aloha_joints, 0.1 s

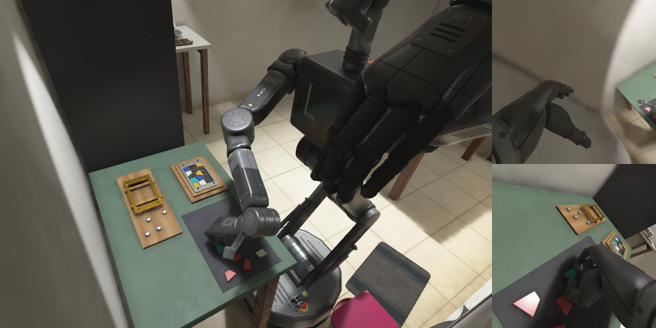R joints 73 -19 -99 54 -125 108 -40, 456 89 3, 1 -3 -100, 41 -91 3, 11, tips 18 28 107, 18 65 108, 6 43 67, -10 40 60, -21 40 54. L joints -17 139 45 59 122 -87 6, 456 401 577, 0 0 -100, -100 0 0, 96, tips 15 12 123, 21 -106 124, 4 -106 125, -13 -107 122, -28 -104 102. Torso joints 339. Base. Camera 689 528 756, -43 -63 -65, -85 52 6
[-0.301, 2.418, 0.782, 1.030, 2.130, -1.524, 0.113, 1.00, 0.015, 0.012, 0.123, 0.021, -0.106, 0.124, 0.004, -0.106, 0.125, -0.013, -0.107, 0.122, -0.028, -0.104, 0.102, 1.283, -0.330, -1.731, 0.936, -2.190, 1.886, -0.701, 0.12, 0.018, 0.028, 0.107, 0.018, 0.065, 0.108, 0.006, 0.043, 0.067, -0.010, 0.040, 0.060, -0.021, 0.040, 0.054, 0.339, 0.000, 0.000, 0.000]

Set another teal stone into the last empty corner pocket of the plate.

[-0.301, 2.418, 0.782, 1.030, 2.130, -1.524, 0.113, 1.00, 0.015, 0.012, 0.123, 0.021, -0.106, 0.124, 0.004, -0.106, 0.125, -0.013, -0.107, 0.122, -0.028, -0.104, 0.102, 1.292, -0.328, -1.726, 0.943, -2.185, 1.894, -0.702, 0.00, 0.018, 0.032, 0.106, 0.018, 0.061, 0.106, 0.006, 0.043, 0.066, -0.010, 0.041, 0.058, -0.021, 0.040, 0.053, 0.339, 0.000, 0.000, 0.000]
